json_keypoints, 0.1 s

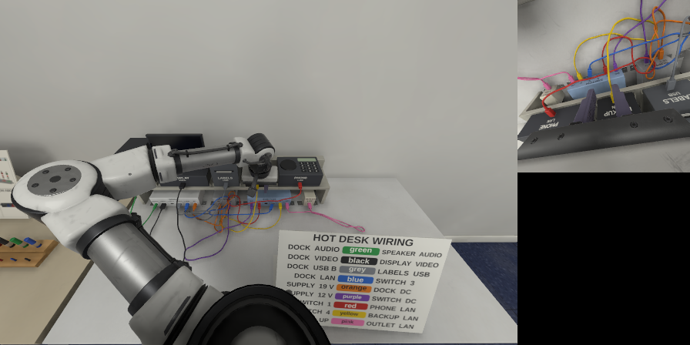R 680 -6 187, 23 -1 -97, 5 100 0, 30. Base. Head 0 43. Camera 253 0 671, 73 0 -68, 0 -100 0
{"arm": {"points": [652.7, -4.0, 304.4, 678.5, -30.6, 187.6, 681.1, 19.1, 187.4]}, "base": [0.0, 0.0, 0.000], "head": [-0.001, 0.751]}

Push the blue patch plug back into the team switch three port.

{"arm": {"points": [668.6, -46.8, 284.7, 697.4, -72.0, 168.3, 697.8, -22.3, 168.3]}, "base": [0.2, 0.0, 0.000]}
